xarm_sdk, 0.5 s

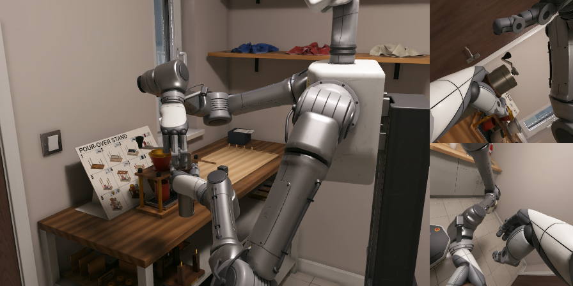R 444 150 1226, 1 -4 -100, -34 94 -5, 34, tips 14 25 134, 26 76 136, 7 76 135, -11 43 71. L 493 -5 1156, 34 -93 14, -94 -35 -5, 0, tips 19 -44 120, 22 -46 100, 6 -37 95, -10 -35 87. Base. Camera 35 1105 1564, 30 -91 -27, -95 -31 -1
right.set_servo_cartesian([443.7, 149.9, 1225.8, -177.4, -0.4, -160.0])
right.set_gripper_position(281)
right.move_thumb(14.4, 25.3, 134.1)
right.move_index(26.0, 75.7, 135.8)
right.move_middle(6.6, 75.9, 135.5)
right.move_ring(-10.8, 43.4, 71.3)
left.set_servo_cartesian([493.5, -5.0, 1156.5, -20.6, -81.4, 130.9])
left.set_gripper_position(0)
left.move_thumb(18.8, -44.1, 120.2)
left.move_index(22.3, -46.3, 100.3)
left.move_middle(5.8, -36.8, 94.6)
left.move_ring(-10.0, -34.5, 86.8)
base.move(0.0, 0.0, 0.0)

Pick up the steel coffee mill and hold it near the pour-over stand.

right.set_servo_cartesian([443.6, 149.2, 1226.0, -177.5, -0.3, -160.0])
right.move_thumb(14.5, 24.6, 134.0)
right.move_index(25.9, 75.9, 135.8)
right.move_middle(6.5, 75.9, 135.5)
right.move_ring(-10.8, 43.3, 71.1)
left.set_servo_cartesian([568.3, -2.6, 1134.5, -26.8, -80.5, 137.4])
left.move_thumb(27.8, -85.6, 98.1)
left.move_index(20.3, -47.3, 56.3)
left.move_middle(5.8, -43.8, 57.6)
left.move_ring(-7.8, -43.0, 52.7)
base.move(0.0, 0.1, 0.0)
